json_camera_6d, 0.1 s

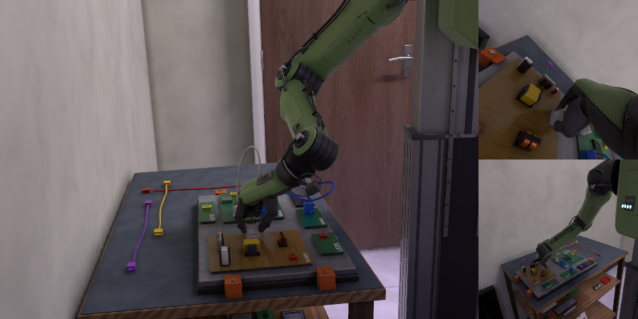R 33 145 1092, -5 86 51, -99 -9 7, 6, tips 9 35 123, 15 69 126, 6 44 66, -10 42 58. Base. Camera 1271, -5 -96 -27
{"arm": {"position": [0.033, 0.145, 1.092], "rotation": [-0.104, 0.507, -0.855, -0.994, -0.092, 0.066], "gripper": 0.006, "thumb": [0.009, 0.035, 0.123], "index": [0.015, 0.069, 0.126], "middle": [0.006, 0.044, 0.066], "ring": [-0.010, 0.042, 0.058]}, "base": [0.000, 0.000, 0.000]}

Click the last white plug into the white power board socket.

{"arm": {"position": [0.033, 0.147, 1.092], "rotation": [-0.101, 0.516, -0.851, -0.994, -0.084, 0.067], "gripper": 0.026, "thumb": [0.015, 0.016, 0.124], "index": [0.015, 0.077, 0.125], "middle": [0.006, 0.043, 0.071], "ring": [-0.010, 0.040, 0.066]}, "base": [0.000, 0.000, 0.000]}
